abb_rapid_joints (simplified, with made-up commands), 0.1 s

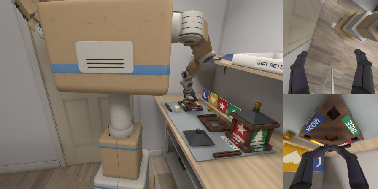R joints 69 30 -124 56 -25 -28 61, 547 -428 72, 53 -30 -79, 48 88 0, 4, tips 0 -11 146, 0 9 146. L joints 152 50 -134 135 -70 31 -150, 275 331 407, -1 0 -100, -72 -70 1, 126, tips 0 75 146, 0 -74 147. Torso joints 666. Base. Camera -571 -188 543, 92 14 -36, 14 -99 -1
T_ROB_R: MoveAbsJ [68.8,29.7,-124.2,56.2,-24.9,-27.6,60.8], v10, fine, tool0;
T_ROB_R: g_MoveTo 3.6;
T_ROB_R: Set_thumb [0.0,-10.8,145.5];
T_ROB_R: Set_index [0.0,9.3,146.1];
T_ROB_L: MoveAbsJ [151.7,49.7,-134.2,135.2,-69.6,30.7,-149.9], v10, fine, tool0;
T_ROB_L: g_MoveTo 126.1;
T_ROB_L: Set_thumb [0.0,74.5,146.0];
T_ROB_L: Set_index [0.0,-74.0,146.6];
Set_torso [665.8];
Set_base [0.0,0.0,0.0];

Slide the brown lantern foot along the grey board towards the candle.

T_ROB_R: MoveAbsJ [67.6,28.9,-124.1,54.3,-23.9,-27.2,60.6], v80, fine, tool0;
T_ROB_R: g_MoveTo 4.8;
T_ROB_R: Set_thumb [0.0,-11.3,145.7];
T_ROB_R: Set_index [0.0,10.4,146.5];
T_ROB_L: MoveAbsJ [151.6,49.7,-134.2,135.1,-69.6,30.7,-149.9], v10, fine, tool0;
Set_base [-0.1,-0.1,0.0];
